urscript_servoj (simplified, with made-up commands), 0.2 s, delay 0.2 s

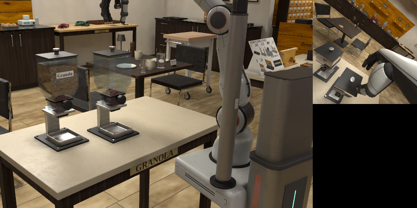R joints -25 7 55 -34 97 -19, 569 244 1379, 0 4 -100, 97 25 1, 70, tips 21 20 177, 34 112 178, 9 112 178, -14 58 93, -30 56 84. Torso joints 473. Camera -812 937 1506, 79 -53 -31, -55 -84 3
servoj([-0.4372, 0.1135, 0.9673, -0.5974, 1.6847, -0.3300])
rq_move(123)
set_thumb([0.021, 0.020, 0.177])
set_index([0.034, 0.112, 0.178])
set_middle([0.009, 0.112, 0.178])
set_ring([-0.014, 0.058, 0.093])
set_little([-0.030, 0.056, 0.084])
set_torso([0.473])

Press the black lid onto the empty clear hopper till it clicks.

halt
